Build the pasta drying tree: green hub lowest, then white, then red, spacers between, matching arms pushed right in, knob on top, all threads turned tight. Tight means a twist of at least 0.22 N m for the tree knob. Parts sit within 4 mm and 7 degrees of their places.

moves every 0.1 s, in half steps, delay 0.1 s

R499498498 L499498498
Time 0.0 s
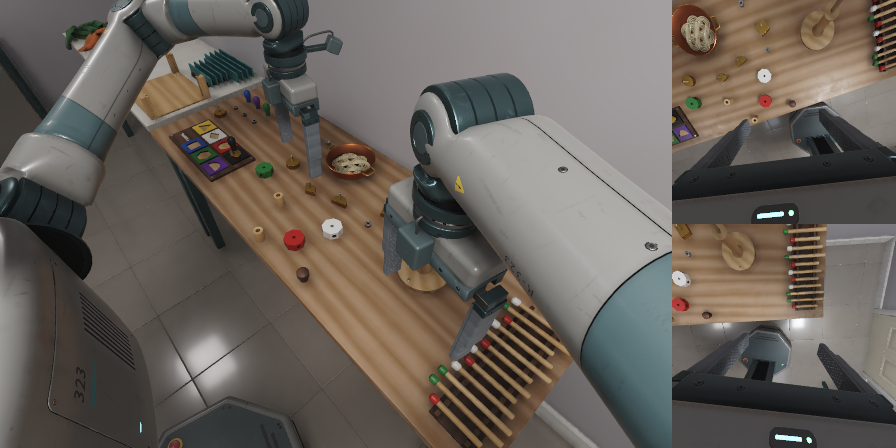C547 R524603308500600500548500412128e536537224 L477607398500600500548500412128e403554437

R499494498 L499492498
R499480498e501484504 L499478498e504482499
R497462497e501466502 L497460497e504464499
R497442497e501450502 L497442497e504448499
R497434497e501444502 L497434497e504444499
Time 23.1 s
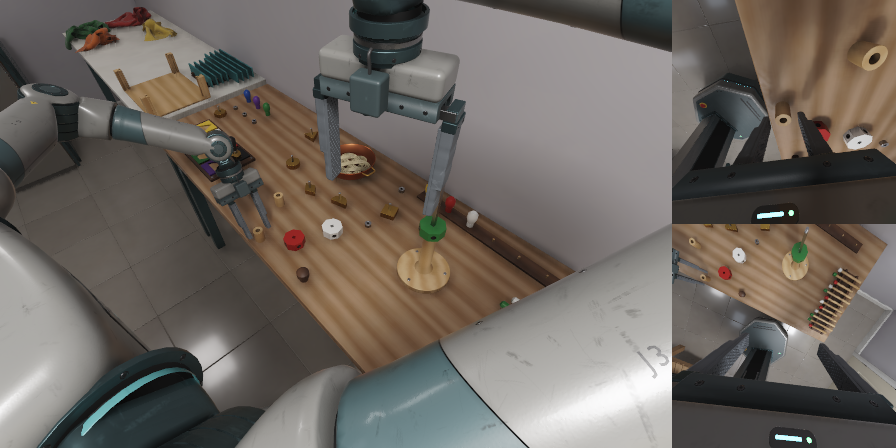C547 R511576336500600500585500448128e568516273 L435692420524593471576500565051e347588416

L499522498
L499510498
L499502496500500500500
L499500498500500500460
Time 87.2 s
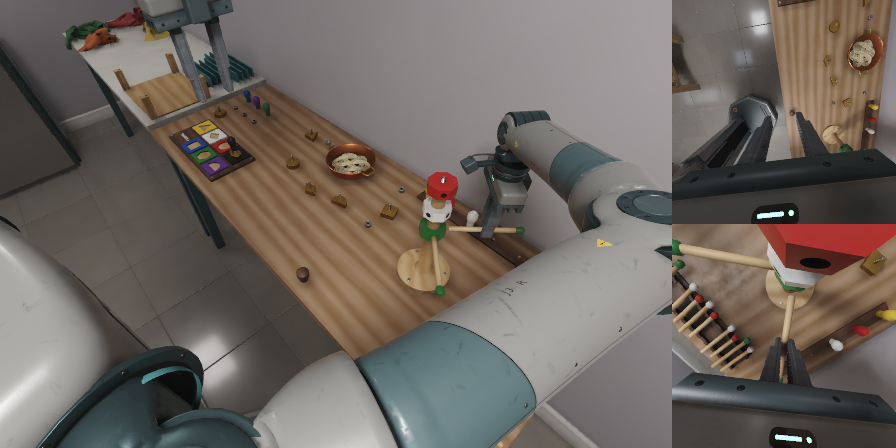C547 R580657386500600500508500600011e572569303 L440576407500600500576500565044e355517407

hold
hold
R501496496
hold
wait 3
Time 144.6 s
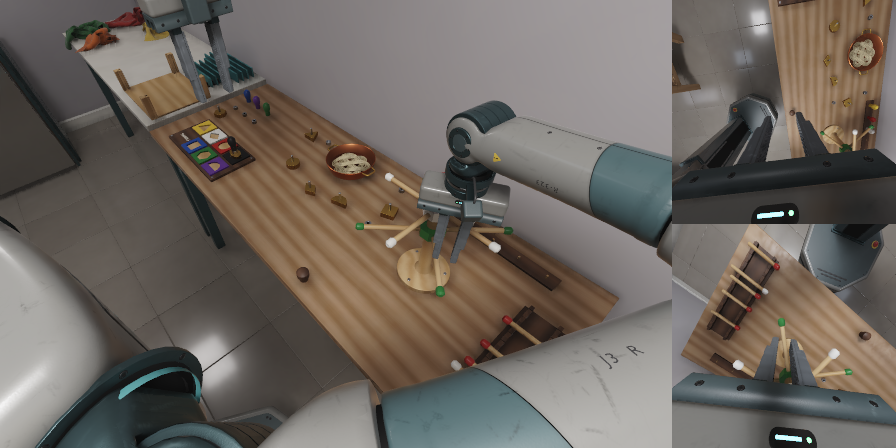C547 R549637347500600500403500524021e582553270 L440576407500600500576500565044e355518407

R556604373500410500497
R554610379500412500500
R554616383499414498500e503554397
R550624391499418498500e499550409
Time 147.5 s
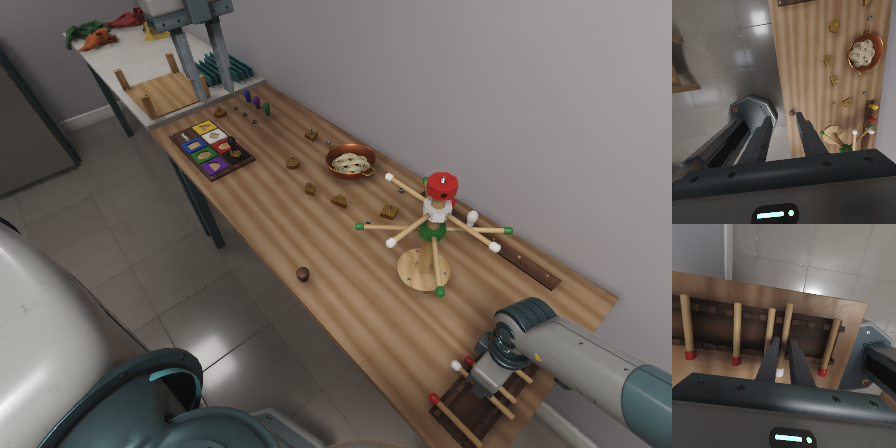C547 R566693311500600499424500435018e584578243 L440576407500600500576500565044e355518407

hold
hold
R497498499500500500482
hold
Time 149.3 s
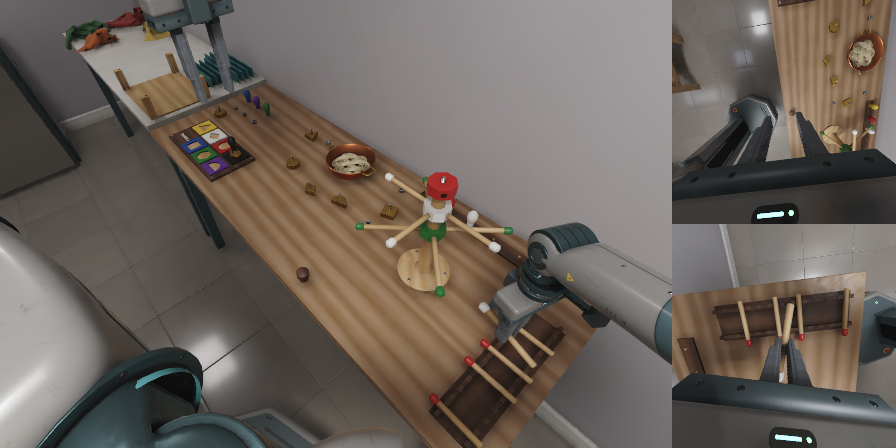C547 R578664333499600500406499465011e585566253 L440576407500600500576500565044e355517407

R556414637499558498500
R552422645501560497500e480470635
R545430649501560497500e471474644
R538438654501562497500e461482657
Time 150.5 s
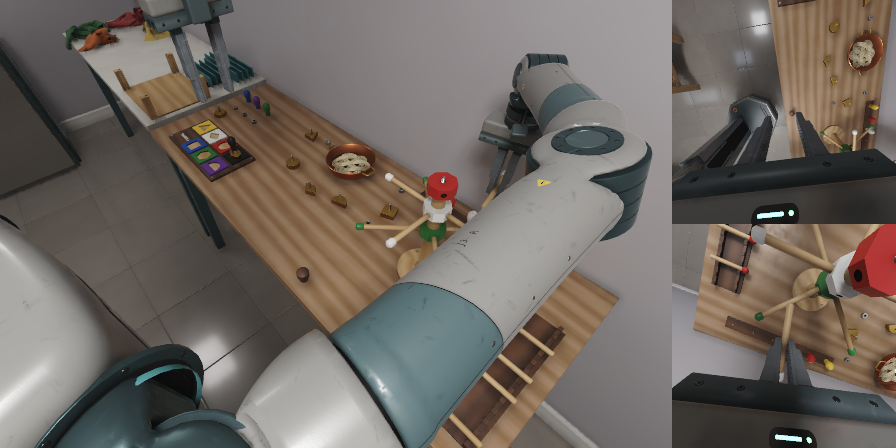C547 R581639405499600499426500567011e557561323 L440576407500600500576500565044e355517407

R424506514500530500500
R443508491
R467506484
hold
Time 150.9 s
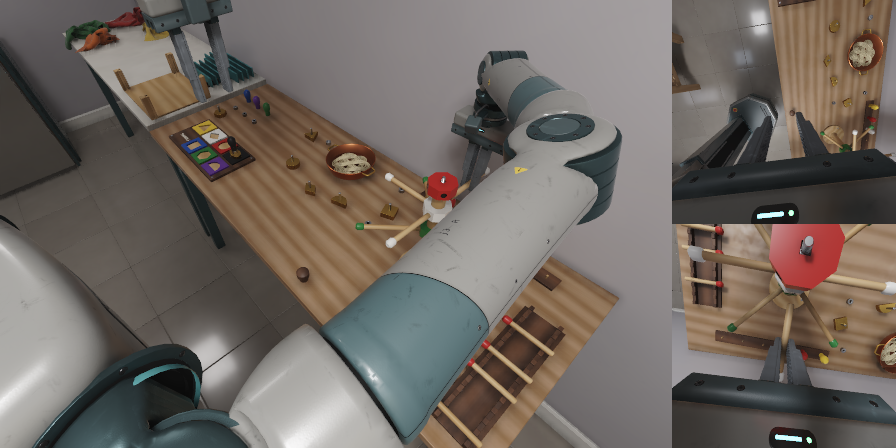C547 R571640406500600500435500576011e557560323 L440576407500600500576500565044e355517407

R493500492500500500500
hold
hold
hold
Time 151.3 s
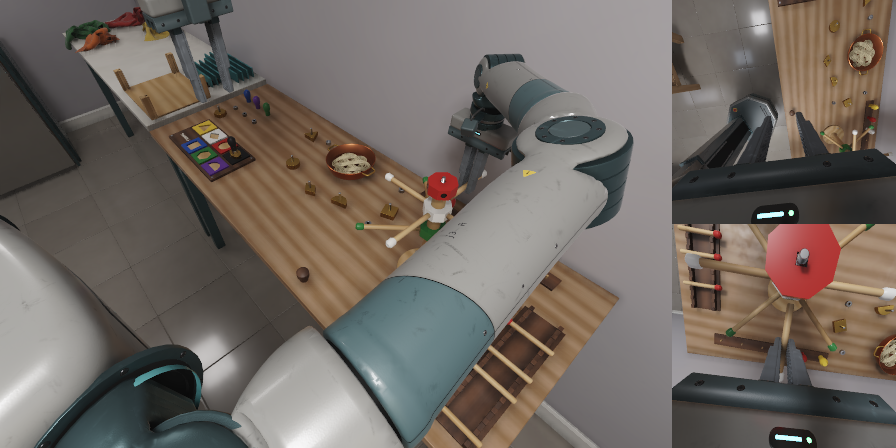C547 R570640406499600499435500576011e558560322 L440576407500600500576500565044e355517407

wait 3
R501498496
R501498496
hold
hold
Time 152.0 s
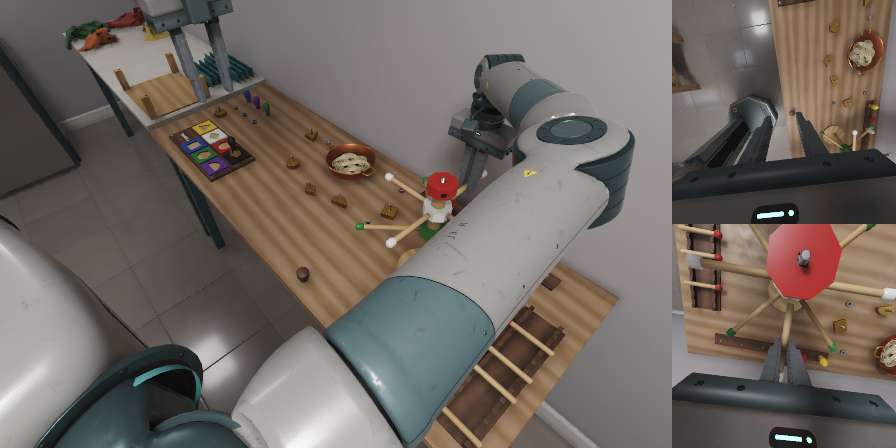C547 R570641405499600499435500576011e558560322 L440576407500600500576500565044e355517407

hold
R498498494
R495498493
R492498490
R487498488
R484498485500502500500
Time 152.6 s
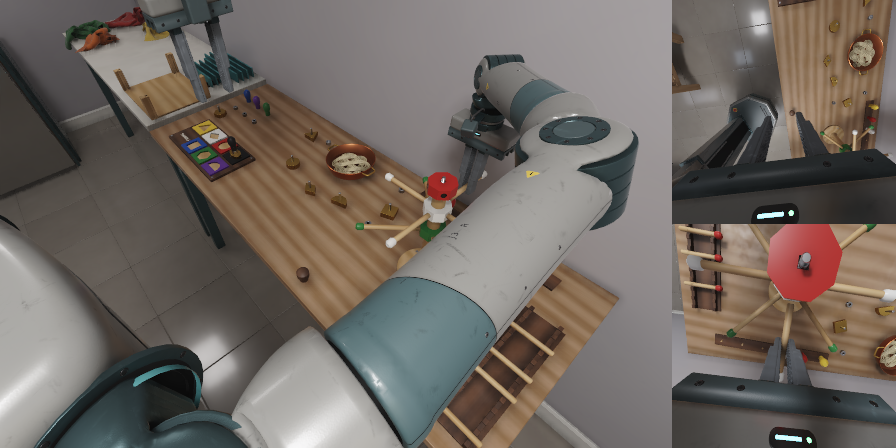C547 R569641405500600500435500576011e559559321 L440576407500600500576500565044e355517407

R481498481
R477498478
R472498474
R469498473
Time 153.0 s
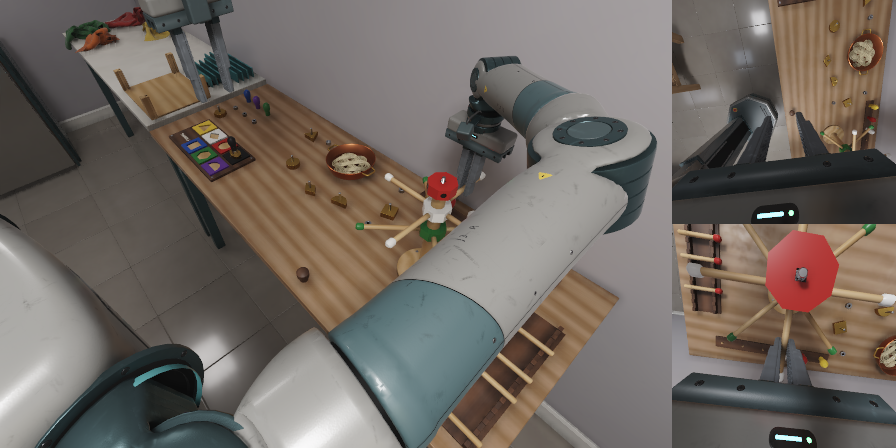C547 R568640403501600500436500577011e561558318 L441576407500600500576500565044e355517407

R472498474
hold
hold
hold
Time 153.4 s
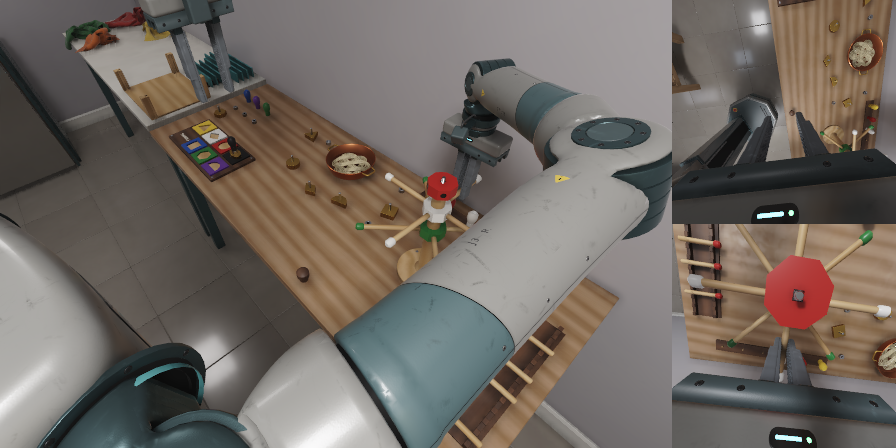C547 R565640401501600501436500577011e563557316 L440576407500600500576500565044e355517407

hold
hold
R493498492
R496498495497498503513
R498498494
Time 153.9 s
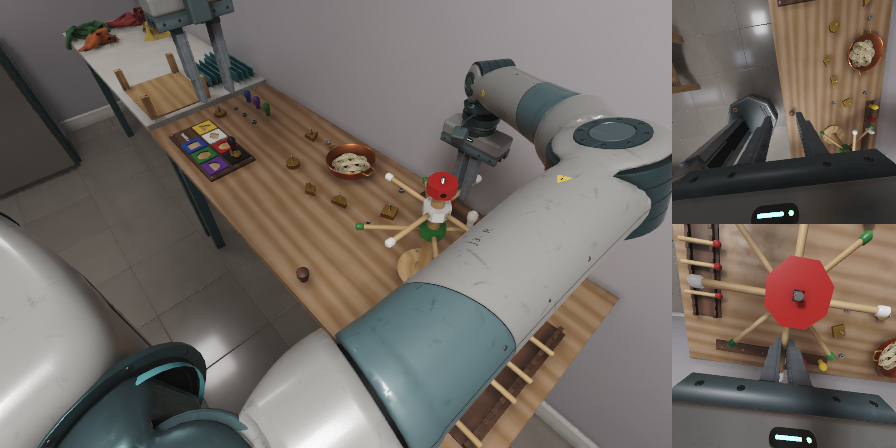C547 R565640401500600500436500577015e563557316 L440576407500600500576500565044e355517407

hold
hold
R502498499500500500500
R499482498
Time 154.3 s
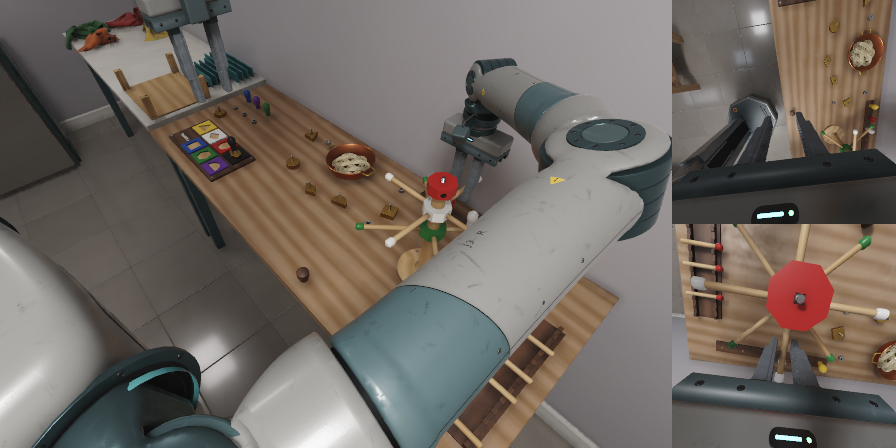C547 R565640401499600500435500576024e562557316 L440576407500600500576500565044e355517407

R501460496500502500500e492474503
R507438483500508500500e500464494
R518426466500520500500
R532438442500536500500
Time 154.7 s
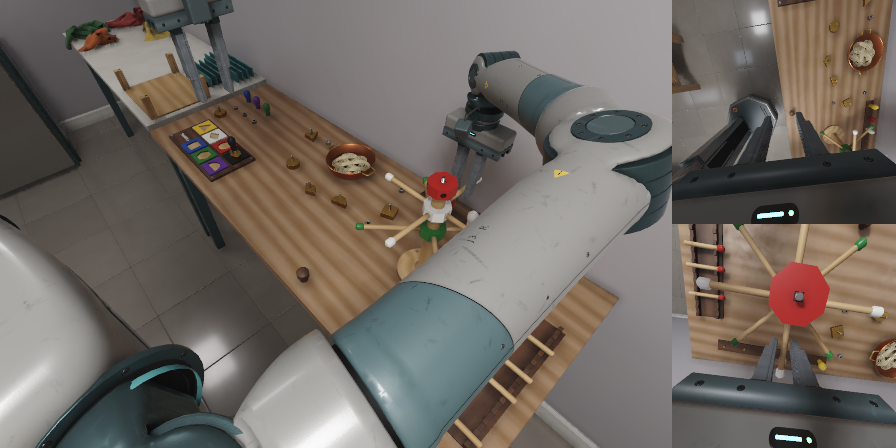C547 R566634400500600500437500578024e563552314 L440576407500600500576500565044e355517407

R549462418500552500497
R562502395500568500500
R571538379500580500500
R573566372500588500500
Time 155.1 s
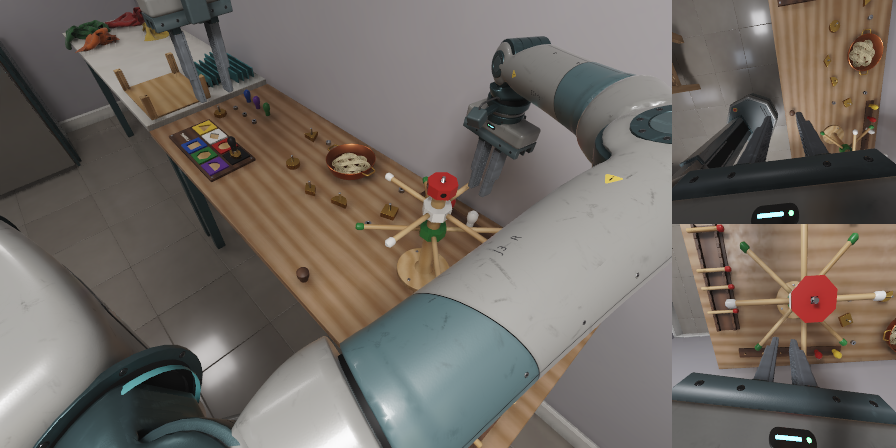C547 R574630387500600500462500593021e571549300 L440576407500600500576500565044e355517407

R571584372500590500500
R568598376500590500500
R563606380500590500497
R559612381498588501500e528546420
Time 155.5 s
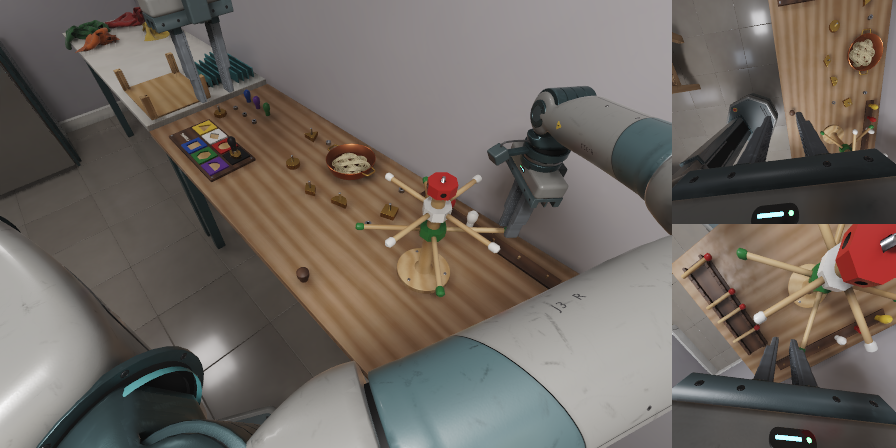C547 R586643367500600501511499599019e579555282 L440576407500600500576500565044e355517407

R554618385498586501500e522546426
R550622391500582500500e518550438
R543628400500576500500
R535626415499562498500
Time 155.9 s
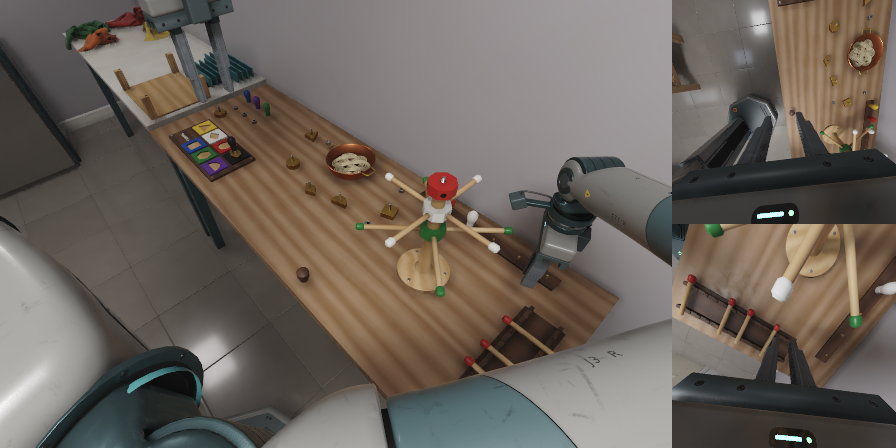C547 R596665347500600500560500580018e583562270 L440576407500600500576500565044e355517407

R525620434499548498500
R515596459499530498500
R505572479
R501540491
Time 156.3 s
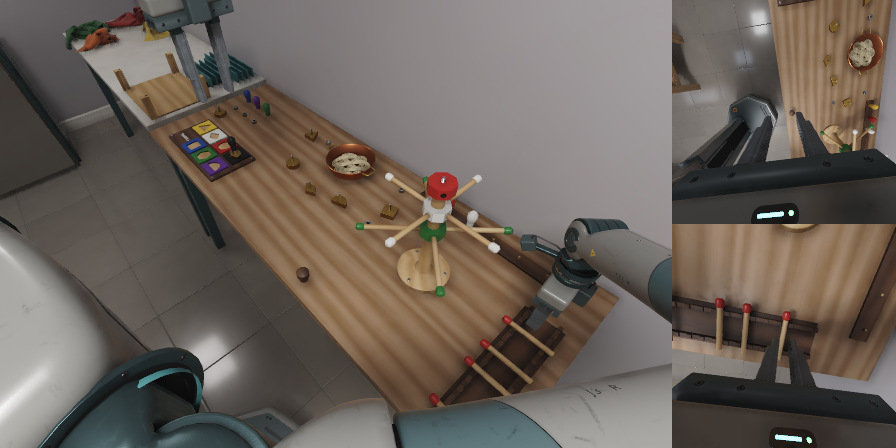C547 R599682339500600500575500566018e583571267 L441576406500600500576500565044e355517407

R499518498
hold
hold
hold
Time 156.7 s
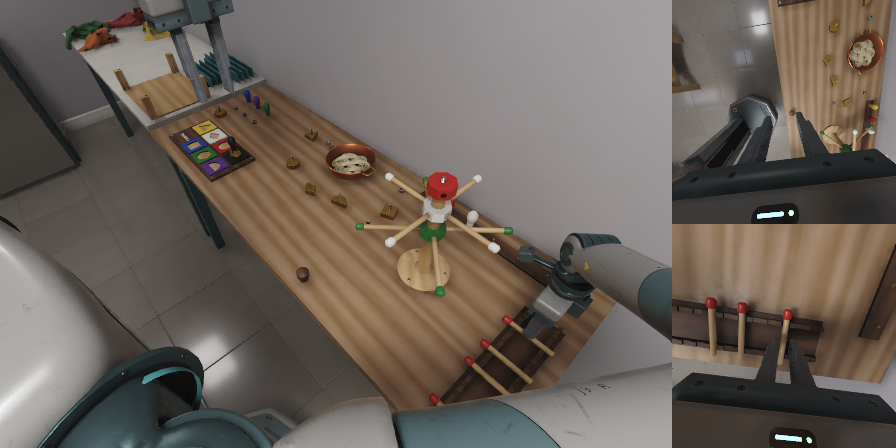C547 R600685338500600500576500565018e583572268 L440576407500600500576500565044e355517407

hold
hold
R496496501
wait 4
R497508499
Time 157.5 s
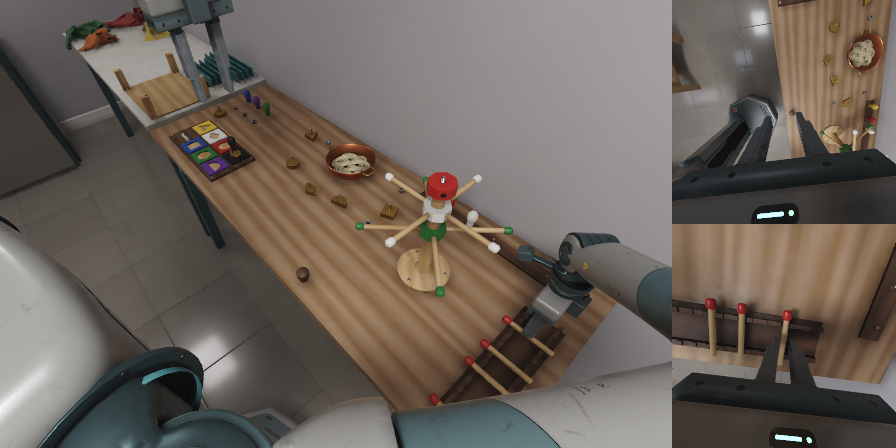C547 R599685339500600500576500565018e583572268 L440576407500600500576500565044e355517407

R495520498
R495534498
R497542499
R497540499
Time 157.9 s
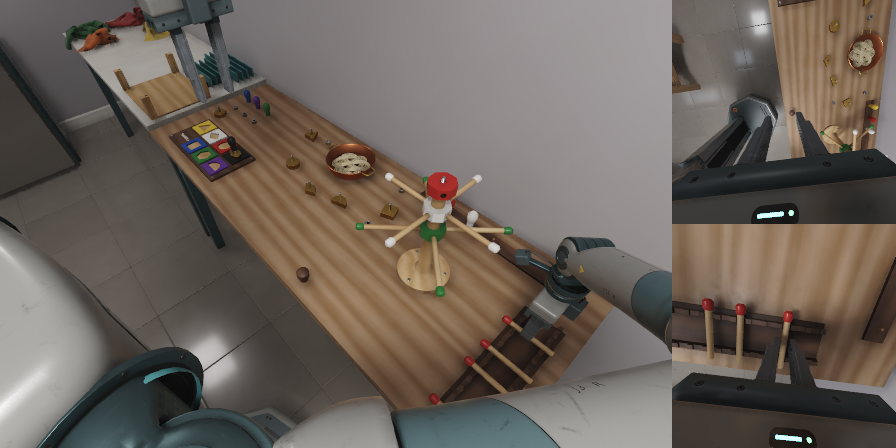C547 R599690339500600500576500565018e583575270 L440576407500600500576500565044e355517407

R497530499
R497518499
hold
hold
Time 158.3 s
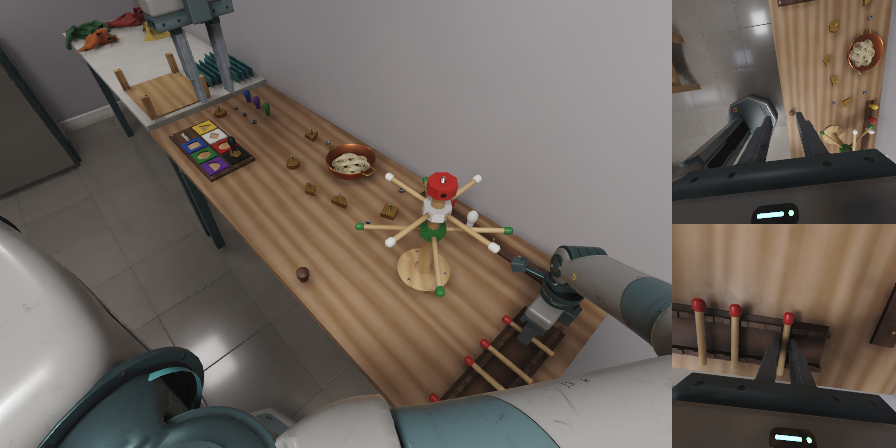C547 R599694339500600500576500565018e583577271 L440576407500600500576500565044e355517407

R497498499500502500482
hold
hold
hold
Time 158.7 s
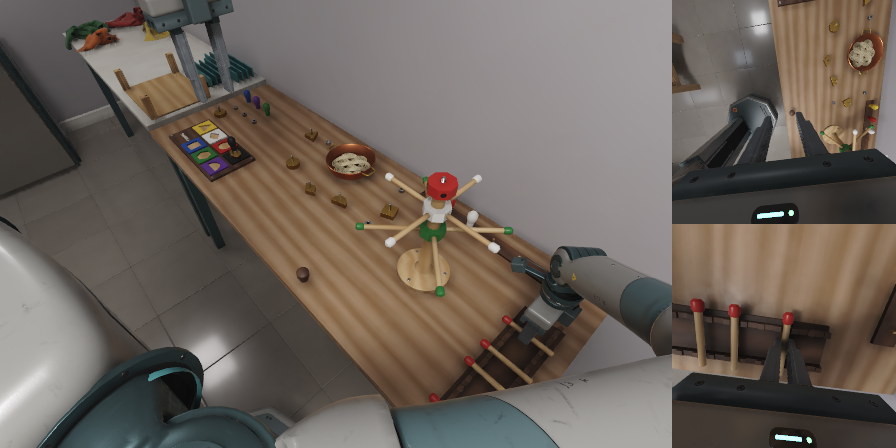C547 R599694339500600500577500564011e582577271 L440576407500600500576500565044e355517407

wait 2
R497478499
R494456500500498500500e502472493
R478424504500496500500e505464483
R454400508500494500500e506462470
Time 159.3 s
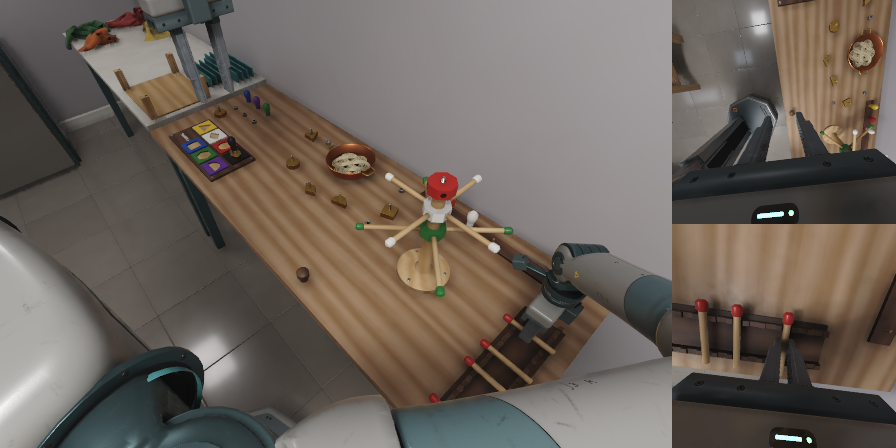C547 R597687339500600500576500565011e583574269 L441576407500600500576500565044e355517407

R424380514500490500500e506452470
R402370518500488500500e503444478
R387364522500486500500e500438494
R378368523499484503500e496438508
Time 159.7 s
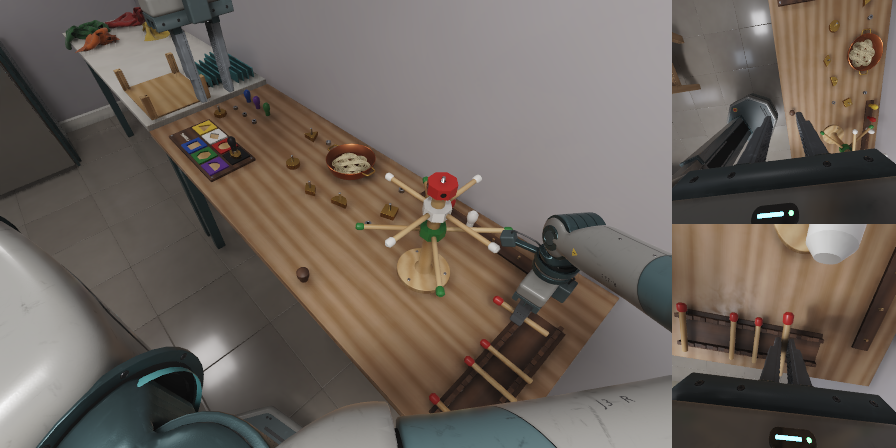C547 R585670342501600501572499569011e584565264 L440576406500600500576500565044e355517407

R373372525499482503500e493436517
R369376530499480503500
R364380536498478501500
R362386543498478501500
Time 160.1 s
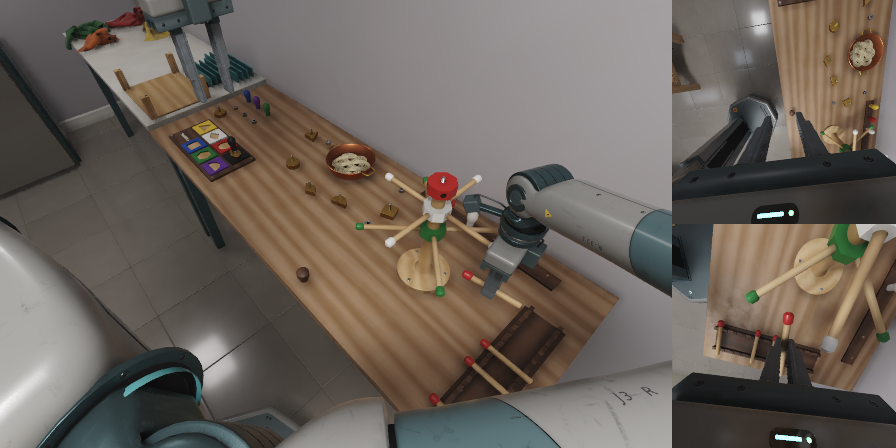C547 R565650346500600501565499576011e583555267 L440576407500600500576500565044e355517407

R361394552498474501500e473436584
R358402562498472501500
R357414570498468501500
R357424581501464502500
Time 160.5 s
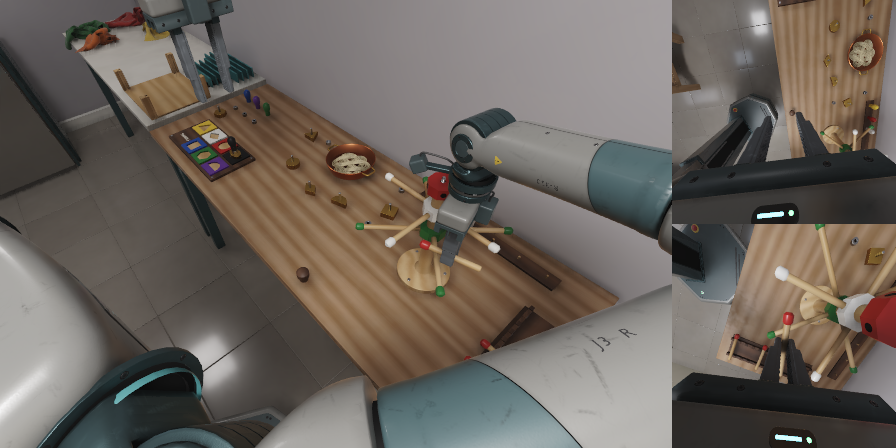C547 R542634356501600500552500585011e578545282 L440576407500600500576500565044e355517407

R361432593501460502500
R372440604501458502500e429466634
R396454612500456500500e427478628
R429468615500456500500e431492614
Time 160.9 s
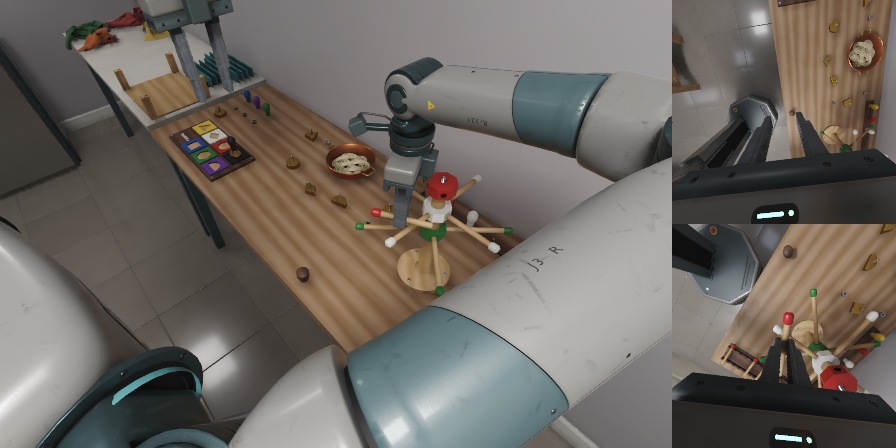C547 R520623374500600499529501596011e567539303 L440576407500600500576500565044e355517407

R475488609503458501500e447512589
R515502595503464501500
R544510563503474501500
R551512530
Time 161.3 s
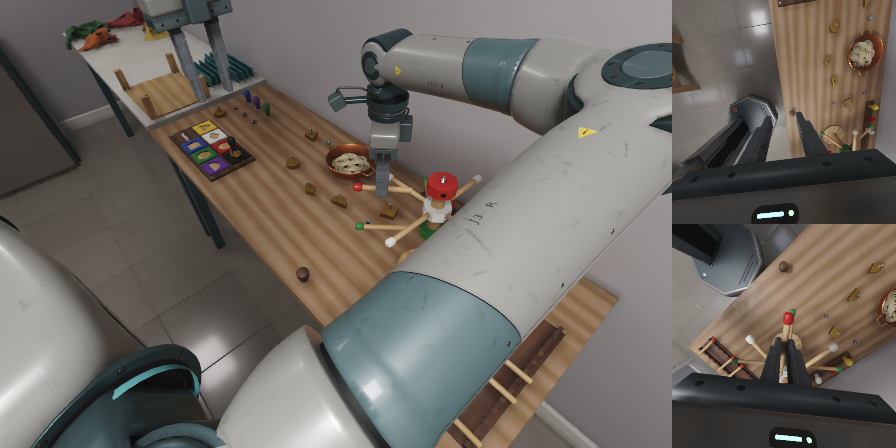C547 R521623389500600499510501600011e560541314 L440576407500600500576500565044e355517407

R539508509
hold
hold
hold
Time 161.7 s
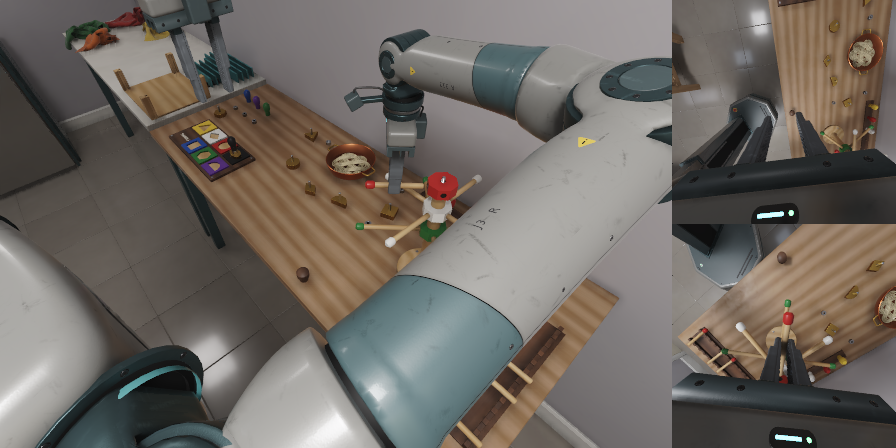C547 R525624390500600500508500600011e561542314 L440576407500600500576500565044e355517407

hold
hold
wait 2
R501498496
hold
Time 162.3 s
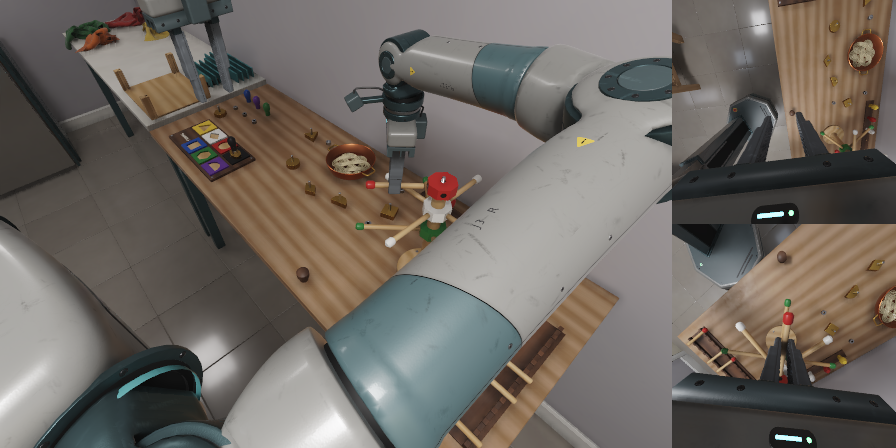C547 R525624390500600500508500600011e561542314 L440576407500600500576500565044e355517407

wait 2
R506498498
R508498499501502497500
R512498498
R514498497
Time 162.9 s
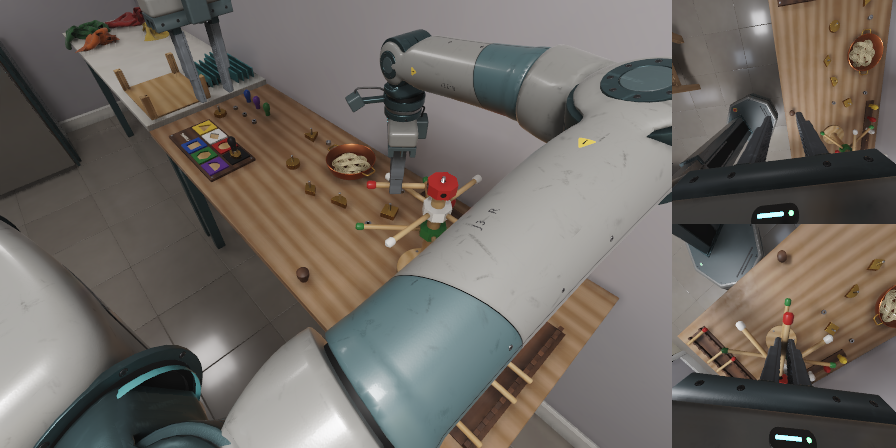C547 R526624390500600500509500600011e561542313 L440576407500600500576500565044e355517407

R519498495500500500500
R524498496
R528498494
R536498493
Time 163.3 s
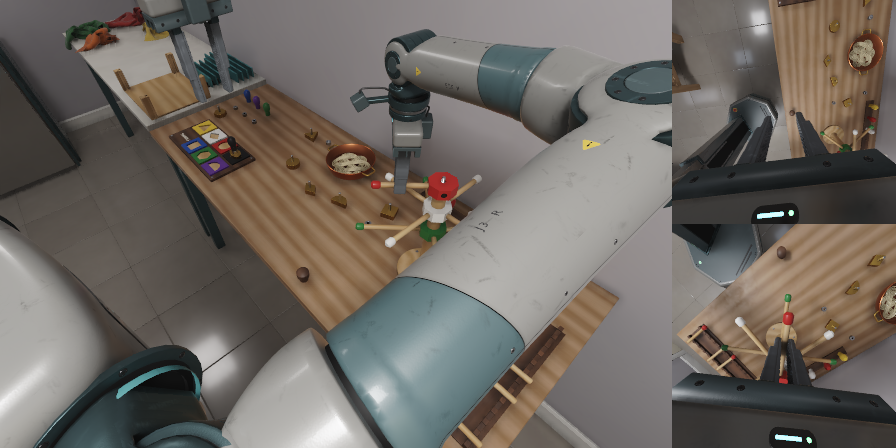C547 R528624390500600500509500600011e562543312 L440576407500600500576500565044e355517407

R538500495
R537500495
R528500494
hold
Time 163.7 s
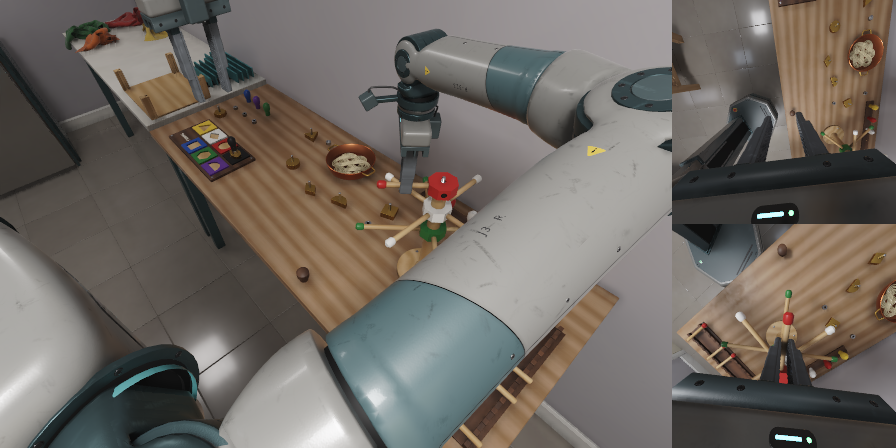C547 R532624389499600500509500600011e564543311 L440576407500600500576500565044e355517407

hold
hold
R509498497
R505498496501502497513
